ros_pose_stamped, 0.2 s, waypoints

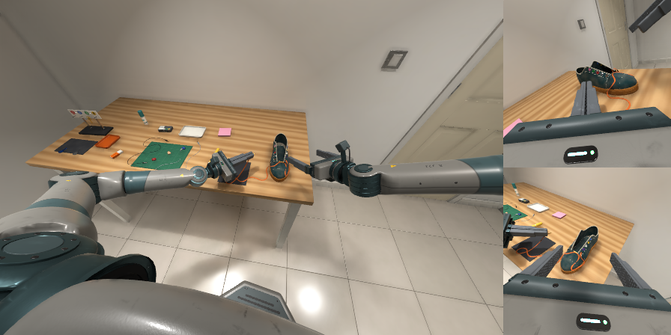R 650 -45 176, 70 53 -48, 59 -80 -2, 118. L 665 191 102, 79 -59 -12, -61 -77 -20, 1. Camera 131 23 650, 63 19 -75, 29 -96 0
right_pose: {position: {x: 0.6496, y: -0.0454, z: 0.1762}, orientation: {x: -0.818, y: -0.264, z: -0.483, w: 0.167}}
right_gripper: {position: 0.1180}
left_pose: {position: {x: 0.6651, y: 0.1907, z: 0.1020}, orientation: {x: 0.683, y: -0.308, z: 0.646, w: 0.144}}
left_gripper: {position: 0.0014}

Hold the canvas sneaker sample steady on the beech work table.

right_pose: {position: {x: 0.6438, y: -0.0158, z: 0.1421}, orientation: {x: -0.836, y: -0.205, z: -0.493, w: 0.127}}
left_pose: {position: {x: 0.6826, y: 0.1788, z: 0.1087}, orientation: {x: 0.661, y: -0.415, z: 0.607, w: 0.153}}
left_gripper: {position: 0.0000}
